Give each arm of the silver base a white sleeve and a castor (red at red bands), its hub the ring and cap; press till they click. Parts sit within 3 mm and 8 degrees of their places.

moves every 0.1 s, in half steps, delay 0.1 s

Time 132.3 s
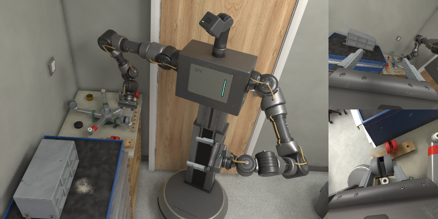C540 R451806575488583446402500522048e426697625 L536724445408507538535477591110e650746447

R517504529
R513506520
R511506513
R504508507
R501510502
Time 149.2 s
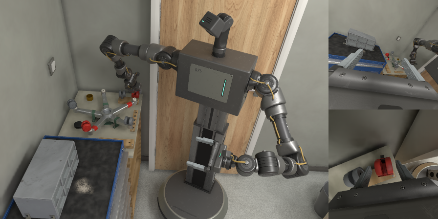C540 R457824674510586551598500482067e427706626 L536724445408507538535477591110e650746447

hold
hold
R500512500
R500524500
R500534500
R498532499
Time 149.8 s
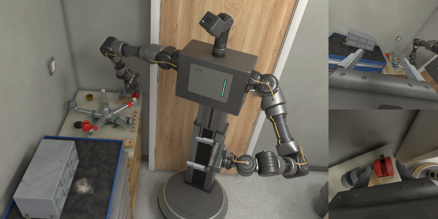C540 R457827675510586551598500482067e427709626 L536724445408507538535477591110e650746447

R499526498
R501516498
hold
hold
hold
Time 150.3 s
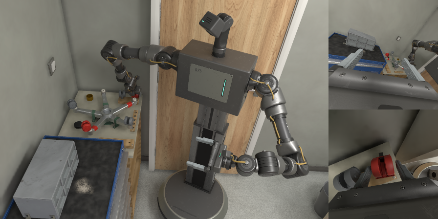C540 R457832674510586551598500482067e428714625 L536724445408507538535477591110e650746447

R500500500500500500460
R500500500500500500460
R500500500500500500460
R498500499500500500460
R500500500500500500490
R500500500500500500490
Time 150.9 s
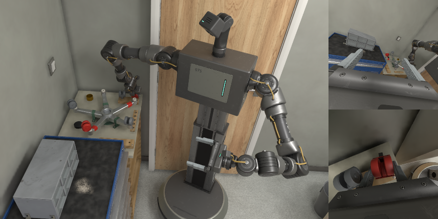C540 R457832674510586551598500482049e428714625 L536724445408507538535477591110e650746447

R500494500500500500490
R500482500
R499460502
R501434504
R502412499502500501500
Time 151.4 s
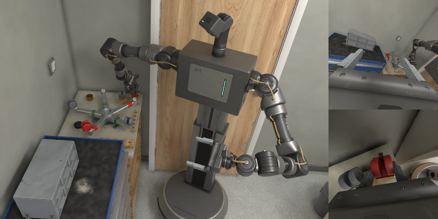C540 R457827675510586551598499482048e428710626 L536724445408507538535477591110e650746447

R507396483504500501500
R504408462506498500500
R502434440509498498500e507440506
R497466437507498498500
R493488450505498497500
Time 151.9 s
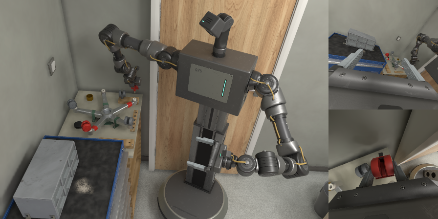C540 R458806666509583555598500483048e427689627 L537724445408507538535477591110e650746447

R495500474504498499500
hold
R501502498
hold
hold
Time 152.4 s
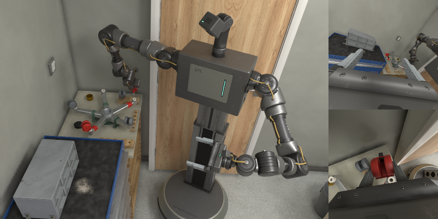C540 R457806661509582557599500484048e427690627 L536724445408507538535477591110e650746447

hold
hold
R504500486
R505502472
R508504465
R507504469
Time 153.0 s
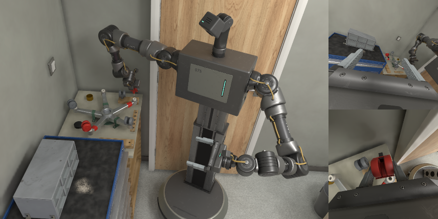C540 R457806659509582556599500484048e427690627 L536724445408507538535477591110e650746447

R504506476
R504506485
R504508493
R502510499
R500516500
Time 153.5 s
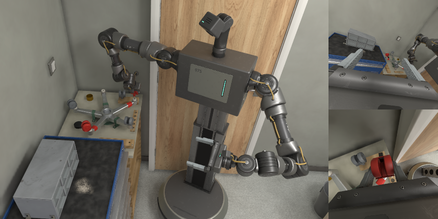C540 R458808653509582556599500484048e427694626 L536724445408507538535477591110e650746447

R500522500
R500526500
R500526500
R500526500
R500524500
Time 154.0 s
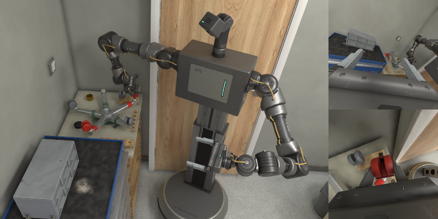C540 R458813654509582556599500484048e426699625 L536724445408507538535477591110e650746447

R499526502
R499532502
hold
hold
R498532499
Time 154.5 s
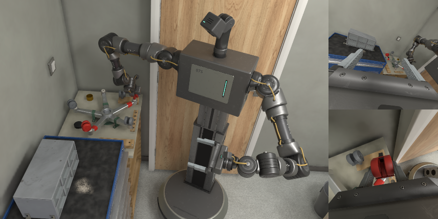C540 R458814654509581557599500484049e426701624 L537725444408507538535477591110e650746447

R498532499498500499500
hold
hold
R498520499
R500510500
R500502500
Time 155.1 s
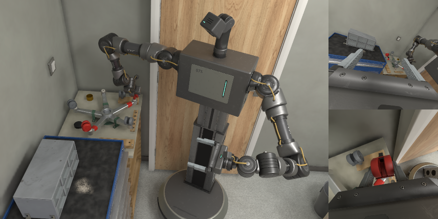C540 R458814654509581558599500484049e426701625 L537724444408507538535477591110e650746447

R500498500
R500496500
hold
hold
hold
R500498500498500499514
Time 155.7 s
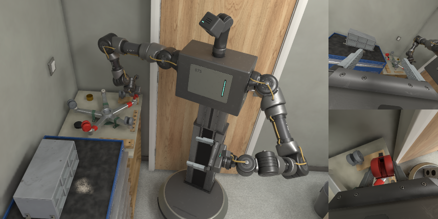C540 R458814654509581558599500484048e426701625 L536724445408507538535477591110e650746447

hold
R500498500
hold
R499494498
R499484496
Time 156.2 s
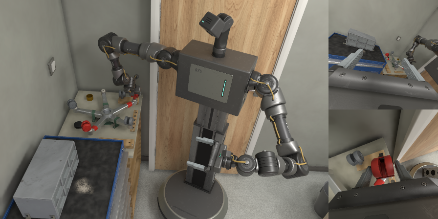C540 R458813654509581557599500484062e426700625 L536724445408507538535477591110e650746447

R499468489
R498450485
R490430483
R478414490500496500500
R458416509498492501505
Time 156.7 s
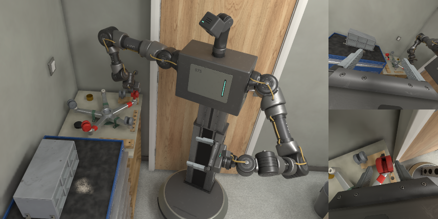C540 R457802651509582557599500484062e427691626 L536724445408507538535477591110e650746447

R440434538498490501500e533406524
R429470562498488499500e529432524
R426510573496486499500
R431544577496484499500
R442568569496484501500
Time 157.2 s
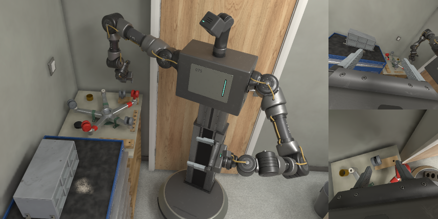C540 R442793663504583556600500494067e433673631 L537724445408507538535477591110e650746447

R455584558498486501500
R466598547498488501500
R478598533498490501500
R489590518
R496572505500496500500
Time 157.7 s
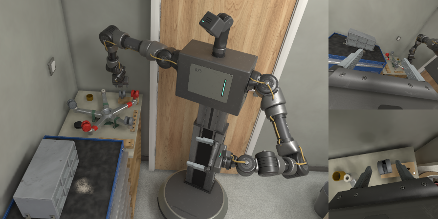C540 R432815675498584554600500505067e428692628 L536724445408507538535477591110e650746447

R501552498
R502528499
hold
hold
hold
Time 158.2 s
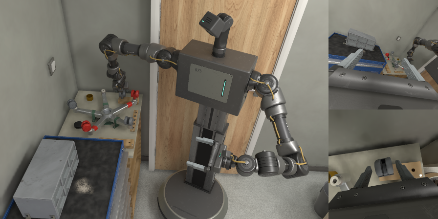C540 R432824675497584554600500506067e427704625 L536724445408507538535477591110e650746447

R500500500
R500502500
R500512500
R500522500
R500530500
R500532500
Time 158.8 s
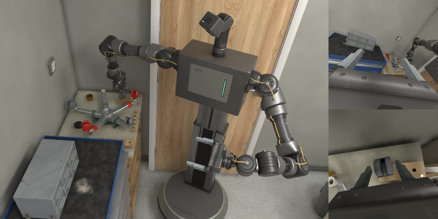C540 R432827675497584554600500506067e427706625 L536724445408507538535477591110e650746447

R501526498
R501514498
R500506500
hold
hold
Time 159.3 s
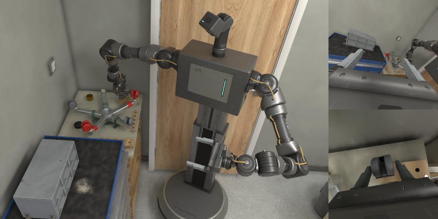C540 R432832675497584554600500506067e427712624 L536724445408507538535477591110e650746447

R500498500500500500460
R500498500500500500460
R500500500500500500460
R500500500500500500460
R500500500500500500460
R500500500500500500490
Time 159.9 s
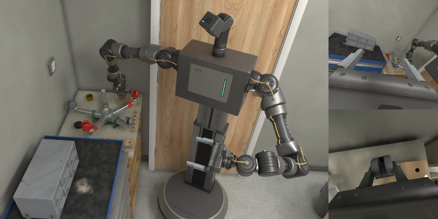C540 R432832675497584554600500506049e427712624 L536724445408507538535477591110e650746447

R500498500500500500490
R500490500500500500490
R499476502
R499450502
R497426503500502500500
R483412508502512501500
R464410511504522501500
